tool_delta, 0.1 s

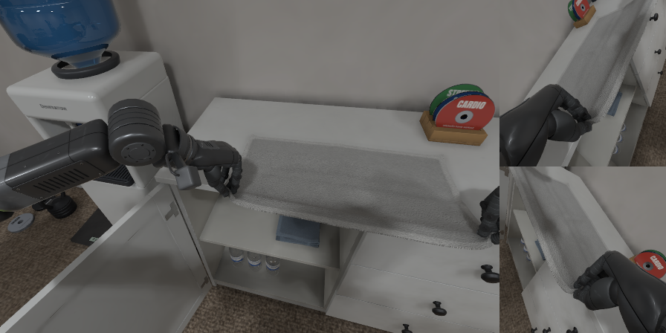R 376 368 213, -2 100 5, -37 -6 93, 0, tips 16 38 125, 22 52 126, 3 49 125, -13 47 122, -27 49 109. L -67 369 331, 4 100 4, -78 6 -62, 0, tips 16 -39 125, 21 -54 126, 6 -53 126, -13 -47 121, -27 -49 110. Camera 790, -4 68 73, 100 6 0

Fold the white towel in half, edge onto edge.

R510477499500500502500t505543476i496474487m502490494r500500500l500501500 L519517499499501498500t505457476i498525488m499515492r500500500l500500500
